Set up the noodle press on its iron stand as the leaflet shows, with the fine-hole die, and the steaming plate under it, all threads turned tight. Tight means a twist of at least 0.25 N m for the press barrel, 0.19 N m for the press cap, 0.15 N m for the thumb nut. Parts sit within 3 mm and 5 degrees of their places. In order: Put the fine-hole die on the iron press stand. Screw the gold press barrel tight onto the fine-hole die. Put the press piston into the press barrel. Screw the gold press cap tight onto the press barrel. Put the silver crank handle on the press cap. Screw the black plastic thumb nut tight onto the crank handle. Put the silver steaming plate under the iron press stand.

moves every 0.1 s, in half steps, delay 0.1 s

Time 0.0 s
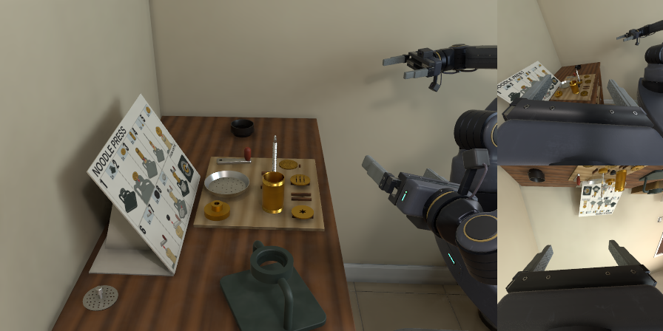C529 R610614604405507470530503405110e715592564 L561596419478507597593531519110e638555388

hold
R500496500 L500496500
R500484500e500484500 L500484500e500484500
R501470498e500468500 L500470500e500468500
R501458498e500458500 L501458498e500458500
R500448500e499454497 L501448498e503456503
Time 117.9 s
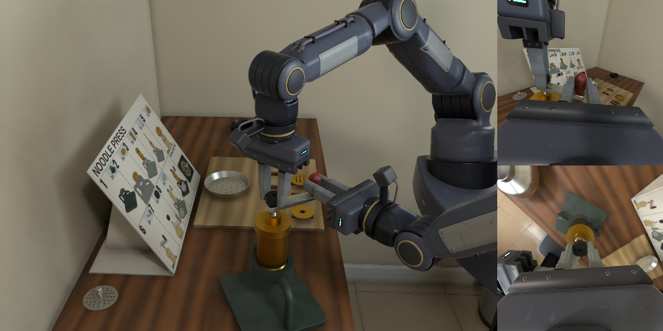C529 R511617425500600500428500569027e566548479 L528612435435500576576499565021e601555349

R501500503497610501500
R501500503499612502500e507498492
R502500501500612500500
R501500503498608499500
R501500503499608502500
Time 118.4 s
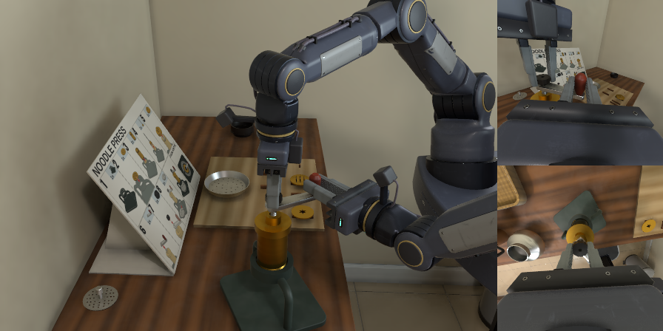C529 R511617425500600500526500597027e569547476 L528612435435500576576499565021e601555349

R501500503499610502500
R501500503500610500500
R501500503500612500500
R501500503500610500500
R503500503500608500500
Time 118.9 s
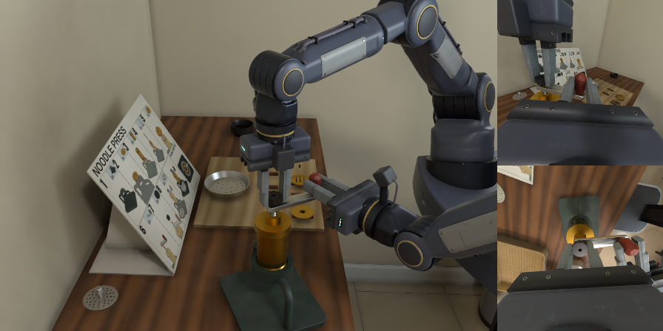C529 R510617424500600500597500526027e573546472 L528612435435500576576500565021e601555349

R503500503500608500500
R503500503500592500500
R501500503500572500500
R501500503500540500500
R503500503500512500500
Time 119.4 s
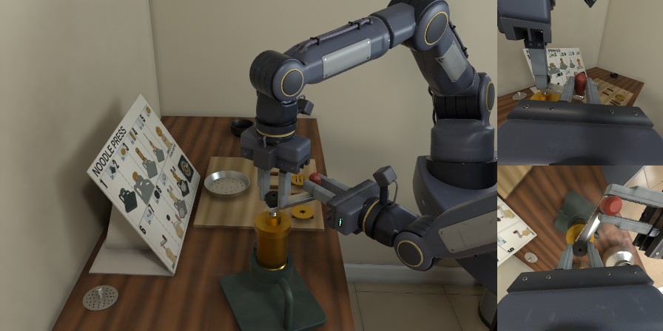C529 R510617425500600500581500441027e576546468 L528612435435500576576499565021e601555349

hold
hold
R501500503500500500515
hold
hold
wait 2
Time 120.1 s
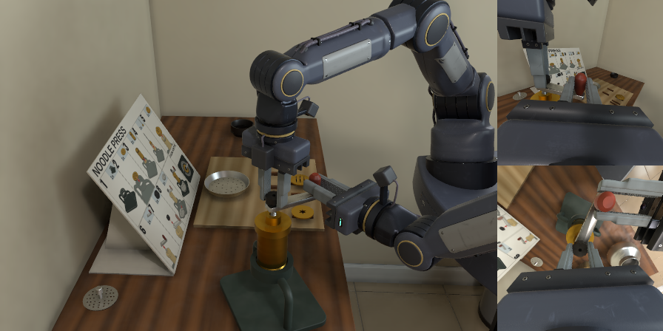C529 R510617424500600500577500437028e576547467 L528612435435500576576500565021e601555349

hold
R503498503500484500500
R503498503500458500500
R503498503500430500500
R501498503499404502500
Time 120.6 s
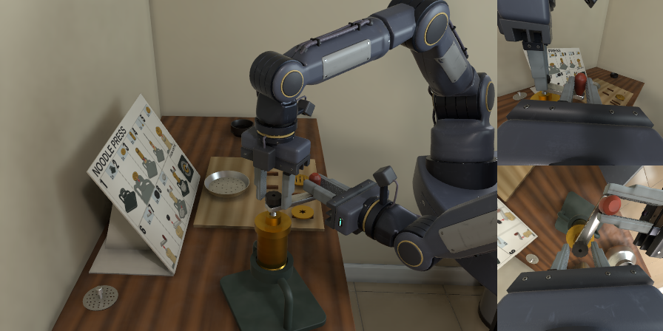C529 R511617425500600500589500454042e575546469 L528612435435500576576500565021e601555349

R501498503499392502500
R503498503500390500500
R504498501500388500500
R502498501500390500500
R501498503500390500500
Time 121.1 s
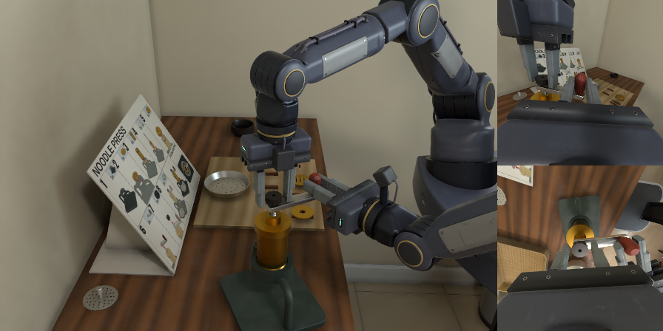C529 R510617425499600500590501543042e572546473 L528612435435500576576500565021e601555349

R503498503500388500500
R503498503500388500500
R503498503500390500500
R501498503500390500500
R501498503500386500500
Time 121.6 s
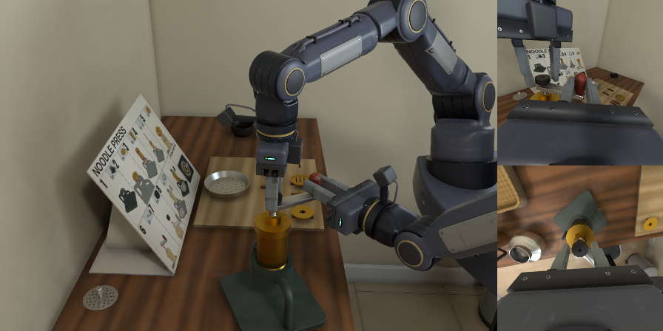C529 R511617425500600499508501600042e569547477 L528612435435500576576500565021e601555349

R501500503500386500500
R503500503499388502500
R503498503499388502500
R504498501500388500500
R501500503500388500500
